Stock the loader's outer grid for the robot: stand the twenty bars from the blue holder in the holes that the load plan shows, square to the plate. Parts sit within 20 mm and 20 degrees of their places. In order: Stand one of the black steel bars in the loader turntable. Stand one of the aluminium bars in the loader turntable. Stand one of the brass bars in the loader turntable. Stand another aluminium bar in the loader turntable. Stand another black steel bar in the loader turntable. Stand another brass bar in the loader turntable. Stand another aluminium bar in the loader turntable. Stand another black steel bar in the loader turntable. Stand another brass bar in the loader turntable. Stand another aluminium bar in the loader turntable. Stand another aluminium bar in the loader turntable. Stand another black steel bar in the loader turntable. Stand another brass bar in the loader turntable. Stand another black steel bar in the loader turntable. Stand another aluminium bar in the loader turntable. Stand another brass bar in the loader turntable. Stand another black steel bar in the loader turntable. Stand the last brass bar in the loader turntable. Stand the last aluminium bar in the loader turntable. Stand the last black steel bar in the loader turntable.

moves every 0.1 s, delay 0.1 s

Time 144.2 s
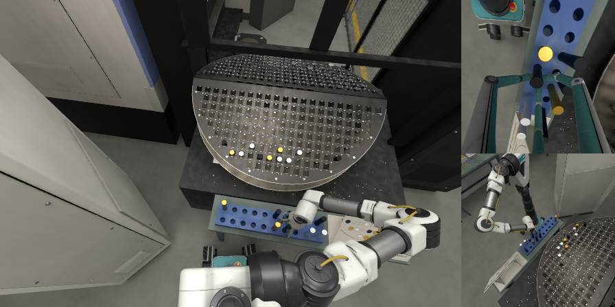C561 R580801308500600500541500591020t500480698i512508699m488508698e640669283

R498434499
R498426501498501501500
R500423503494501503500
R501424508491502504500
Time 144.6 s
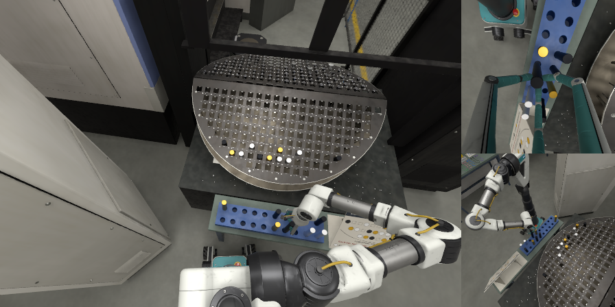C561 R580782309500600499541501591020t500480698i512508699m488508698e644662273

R503425514490503504500
R504428523492504503500
R506433532496505502500
R508441541500505500500
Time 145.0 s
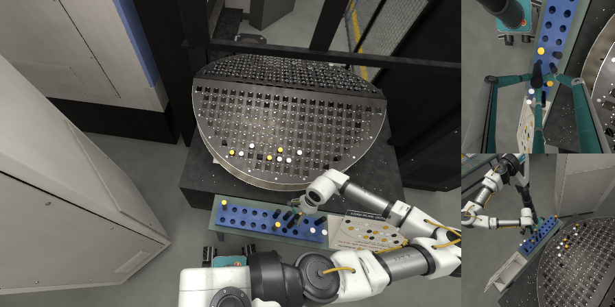C561 R581760314495599490544511589020t500480698i512508699m488508698e646657266

R510450550504505498500
R511461557506505497500
R512471563507505496500i451466465m547469468e495494527
R513480566507505496500e493495531
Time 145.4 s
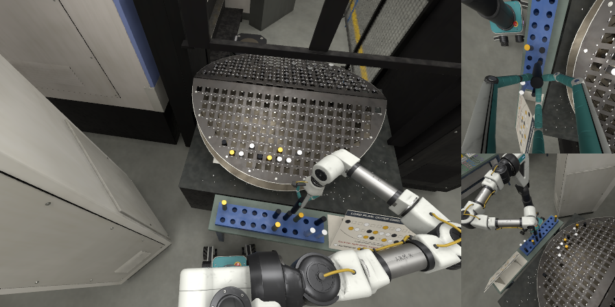C561 R584745330496600494549507587020t500480698i512508699m488508698e645655269

R514486567508505496500e491495532
R514490568508505496500e491497531
R515491568509505497500e489497531
R514493568508505497500e488498532
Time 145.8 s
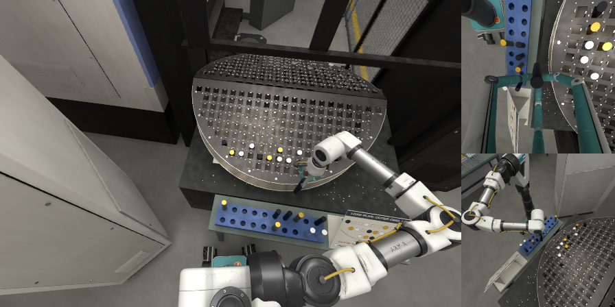C561 R589742352500600502554499584020t500480698i512508699m488508698e642654279

R514495569507505498500e484499537
R513499568505505498500e481501540
R512503566503505499500e479502541
R509505557
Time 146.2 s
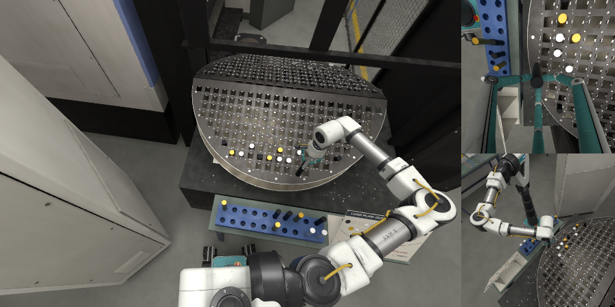C561 R594742374502600507559493581020t500480698i512508699m488508698e637653291

R507506544502502499500
R504504529
R502501515
hold
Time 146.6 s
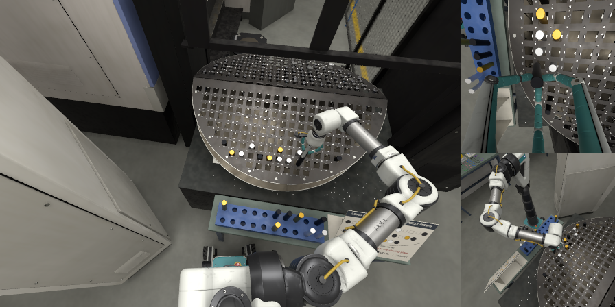C561 R597745388503600508561492579020t500480698i512508699m488508698e631654301

Ri451465465
hold
hold
R500498502500500501500
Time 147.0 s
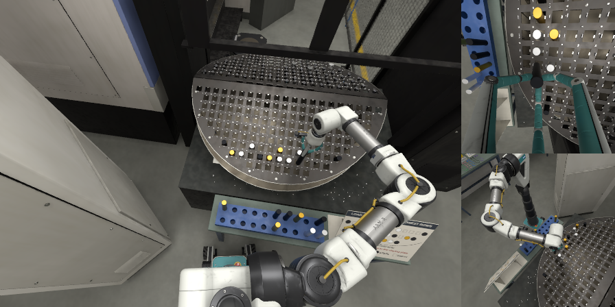C561 R597745389503600509561491579020t500480698i513507699m488508698e631654303

R501501505499500502500
R501504505
R500504505499500502500
R500502505
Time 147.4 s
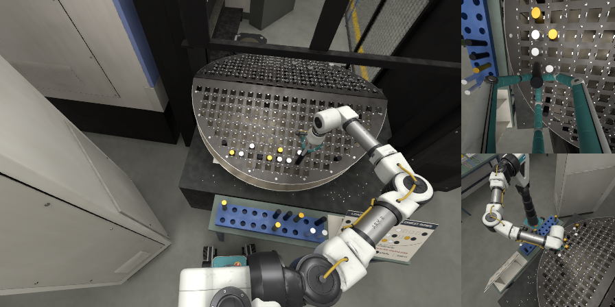C561 R598746391501600508561493579020t500480698i513507699m488508698e630655304

R500500505502500500500
R498504500506500499500
R497511492511500498500
R497523485515500497500
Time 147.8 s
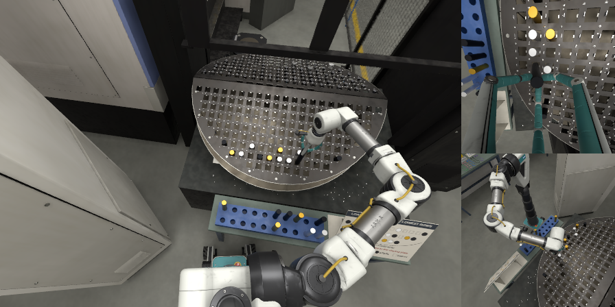C561 R598749392501599510561491579020t500480698i513507699m488508698e629656304

R497534482518500497500m546469469
R496546485519500497500
R495553490517500498500
R496551497512500499500
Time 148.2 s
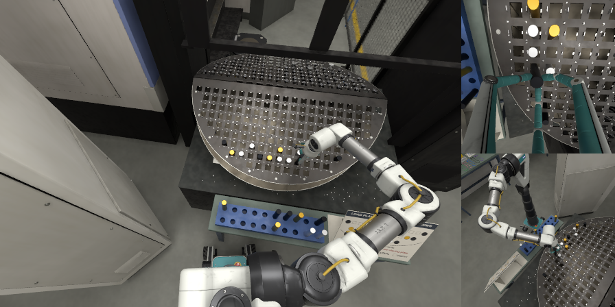C561 R598761390505596528560475576020t500479698i512507699m488507698e634659297

R498545503e494516507
R499533505e492512511
R499523505
R499511502
